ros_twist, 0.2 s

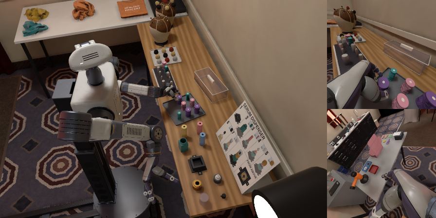R 344 -495 433, 61 -61 -51, -79 -46 -41, 96, tips 15 -12 123, 21 106 124, 4 106 125, -13 107 122, -28 104 102. L 455 374 68, 68 -11 -73, -16 -99 0, 27, tips 15 -18 125, 15 -76 125, 6 -43 74, -10 -40 66, -22 -39 60. Base. Camera 375 -999 1439, -1 68 -74, 100 -3 -5

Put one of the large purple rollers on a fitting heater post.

right_twist: {linear: {x: 0.000, y: 0.000, z: 0.000}, angular: {x: 0.00, y: 0.00, z: 0.00}}
right_gripper: {position: 0.096}
right_thumb: {thumb_x: 0.000, thumb_y: 0.000, thumb_z: 0.000}
right_index: {index_x: 0.000, index_y: 0.000, index_z: 0.000}
right_middle: {middle_x: 0.000, middle_y: 0.000, middle_z: 0.000}
right_ring: {ring_x: 0.000, ring_y: 0.000, ring_z: 0.000}
right_little: {little_x: 0.000, little_y: 0.000, little_z: 0.000}
left_twist: {linear: {x: 0.000, y: 0.000, z: -0.025}, angular: {x: 0.00, y: 0.00, z: 0.00}}
left_gripper: {position: 0.019}
left_thumb: {thumb_x: 0.000, thumb_y: -0.020, thumb_z: -0.002}
left_index: {index_x: 0.000, index_y: 0.019, index_z: -0.002}
left_middle: {middle_x: 0.000, middle_y: 0.000, middle_z: 0.000}
left_ring: {ring_x: 0.000, ring_y: 0.000, ring_z: 0.000}
left_little: {little_x: 0.000, little_y: 0.000, little_z: 0.000}
cmd_vel: {linear: {x: 0.000, y: 0.000}, angular: {z: 0.00}}
